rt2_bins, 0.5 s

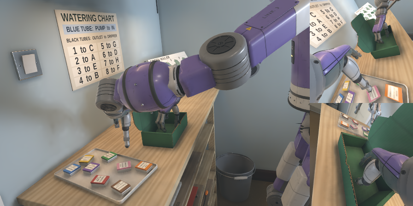R 491 24 846, 0 1 -100, 64 77 0, 45, tips 15 17 124, 23 77 125, 6 77 125, -10 41 66. L 553 277 930, 8 -16 -98, -47 86 -18, 96, tips 15 12 123, 24 -106 124, 6 -106 125, -10 -40 66. Base. Camera 173 869 1241, 39 -87 -30, -92 -37 -11

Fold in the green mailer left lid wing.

0 128 128 117 128 129 129 132 128 128 128 129 128 128 128 128 128 128 128 128 106 104 127 123 127 135 0 128 128 128 128 128 128 128 128 128 128 128 128 128 128 128
